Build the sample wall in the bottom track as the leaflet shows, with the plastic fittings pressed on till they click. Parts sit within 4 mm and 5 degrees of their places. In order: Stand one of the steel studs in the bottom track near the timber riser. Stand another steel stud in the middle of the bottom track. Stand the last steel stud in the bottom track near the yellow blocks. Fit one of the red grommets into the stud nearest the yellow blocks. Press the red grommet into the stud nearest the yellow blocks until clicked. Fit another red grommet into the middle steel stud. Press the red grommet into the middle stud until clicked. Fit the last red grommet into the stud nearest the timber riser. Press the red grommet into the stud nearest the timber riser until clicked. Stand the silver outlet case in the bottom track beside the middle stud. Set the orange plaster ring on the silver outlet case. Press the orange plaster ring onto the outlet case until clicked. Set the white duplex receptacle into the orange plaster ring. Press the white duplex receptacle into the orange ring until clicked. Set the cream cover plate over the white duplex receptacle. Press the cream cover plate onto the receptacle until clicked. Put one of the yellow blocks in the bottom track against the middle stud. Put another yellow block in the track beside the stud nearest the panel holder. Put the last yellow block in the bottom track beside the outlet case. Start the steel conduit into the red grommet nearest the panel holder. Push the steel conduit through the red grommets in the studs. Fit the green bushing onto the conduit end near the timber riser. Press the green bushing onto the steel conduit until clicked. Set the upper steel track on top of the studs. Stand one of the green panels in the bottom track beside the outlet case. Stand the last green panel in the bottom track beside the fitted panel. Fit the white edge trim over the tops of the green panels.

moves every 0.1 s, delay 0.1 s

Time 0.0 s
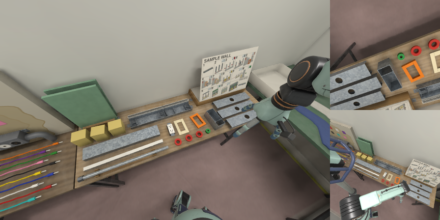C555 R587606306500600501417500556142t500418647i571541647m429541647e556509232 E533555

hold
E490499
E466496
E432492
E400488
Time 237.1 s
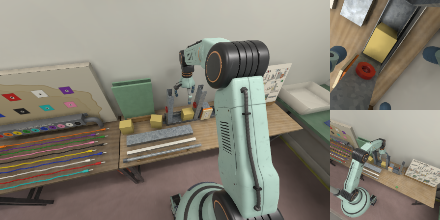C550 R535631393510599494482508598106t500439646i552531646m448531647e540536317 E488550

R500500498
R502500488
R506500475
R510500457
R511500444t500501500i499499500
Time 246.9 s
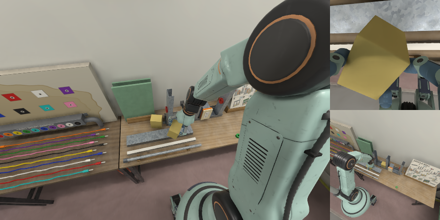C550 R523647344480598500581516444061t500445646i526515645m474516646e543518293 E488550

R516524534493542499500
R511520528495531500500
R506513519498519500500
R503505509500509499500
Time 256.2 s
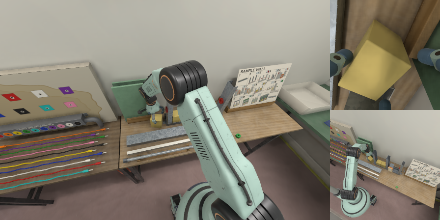C550 R483667380511599508503492600089t500447647i546526647m455526646e511550318 E488550

R500502500i496498500m504498500
R500502500i496498500m504497500
R500501500500501500500i496498500m504497500
Ri496498500m504497500
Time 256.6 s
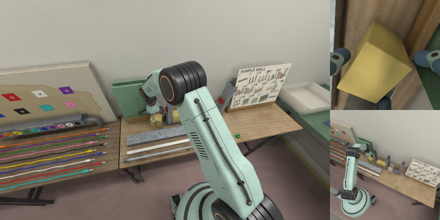C550 R483668380511599507503492600084t500444647i541524647m460523646e511550318 E488550

Ri496498500m504498500
Ri496497500m504498500
Ri496497500m504498500
Ri496497500m504498500
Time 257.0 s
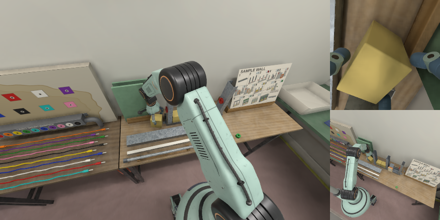C550 R483668380511599507504492600079t500443647i538522647m464521647e511550318 E488550

Ri495498500m504498500
Rt500503500i499500500m500500499
Rt500507500i496498499m503498499
Rt500511500i503502500m496502500
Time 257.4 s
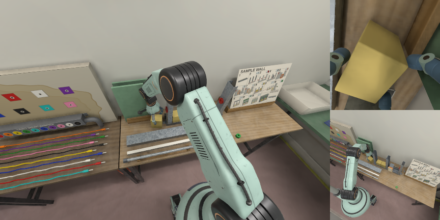C550 R483668380511599507504492600072t500444647i533519647m467519646e511550318 E488550

Rt500502500i496497499m503498500
Rt500504500i492494498m508494499
Rt500506499i487490496m513490496
Rt500509499i489492497m510493497
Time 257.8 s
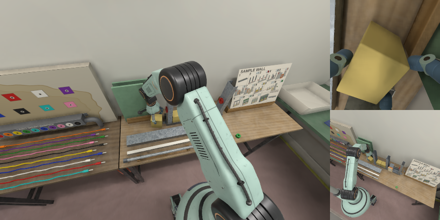C550 R483668380511599507504492600069t500447647i532520646m469520646e511550318 E488550

Rt500512499m508494498
hold
R500498500m505493499
R500486499i496493499m505492498
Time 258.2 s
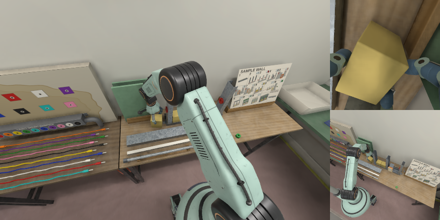C550 R483668380511599507504492600061t500446646i525518645m475518645e511550318 E488550

R500473496499499500500
R498468485498497500500
R497469473497494499500
R501474456495489498500
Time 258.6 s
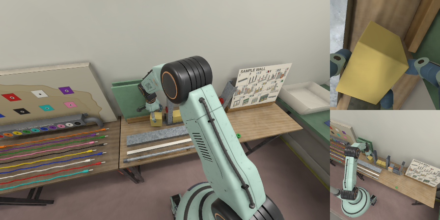C550 R483657376511599506501494600061t500446646i525518645m475518646e513541311 E488550

R509479446493486497500
R526481448491485497500i496492498m504491498
R542481457491486498500
R555482471492490499500
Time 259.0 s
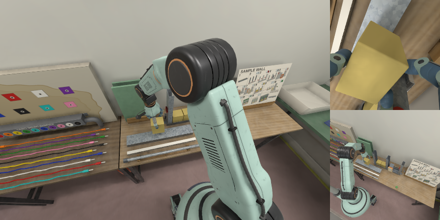C550 R490647355514599499480504598061t500446646i525517645m475517646e520527300 E488550

R562483482492493499500
R565486494494496500500
R566488502495499501500
R567489508497501501500
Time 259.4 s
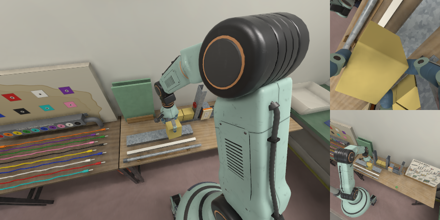C550 R516641348513599492471512595061t500446646i525517645m474517646e534519294 E488550

R566490514499502501500
R565492518500502501500
R565492522501502501500i497492498m503491498
R565493526503502501500
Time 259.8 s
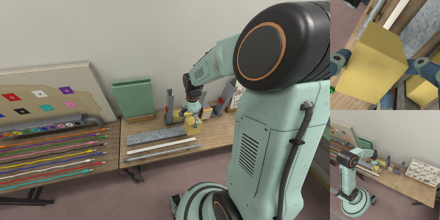C550 R545636353510599490473513595061t500446646i525517645m474517646e546518294 E488550

R562494528504502500500
R561494530504501500500
R559494533505500499500i494494498m506494498
R553495537505500499500
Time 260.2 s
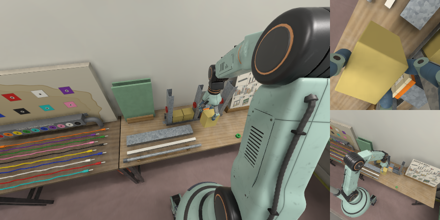C550 R568634364508600494475508596061t500446646i525517645m474517646e553520298 E488550

R546495541505499498500
R531496544504499498500
R516497546503500499500
R503497548502500499500
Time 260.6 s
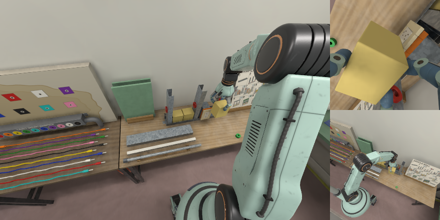C550 R587631380509600500474502596060t500446646i524518645m475517645e561527306 E488550

R495497547
R493498539
R494499528
R497499515
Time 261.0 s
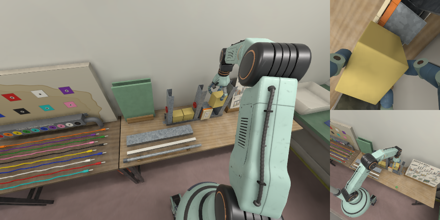C550 R587630399510600501474502596060t500446646i524518645m475517645e562539318 E488550

hold
hold
hold
R505505503499504500500
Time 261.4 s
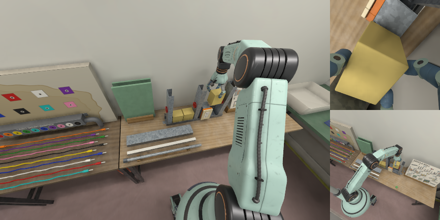C550 R586630403510599502474501596060t500446646i524518645m475517645e562541321 E488550

R508512505498507499500
R507524504498505499500
R503535502
R500541500500501500500
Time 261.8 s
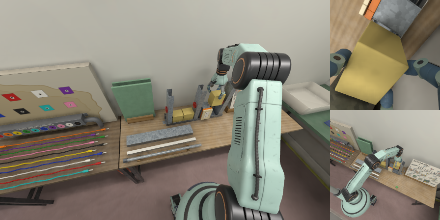C550 R588637404511599498480504598060t500446646i524518645m475517645e563548325 E488550

R499543500
R500538501
R501535500
R503523500
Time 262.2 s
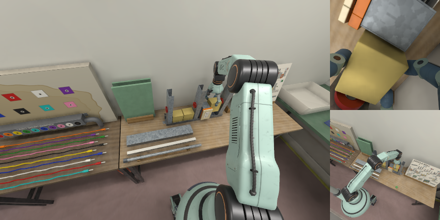C550 R588653404511599498481504598060t500446646i524518645m475517645e564554329 E488550

R504514500
R503512501
R502514501
R501516500
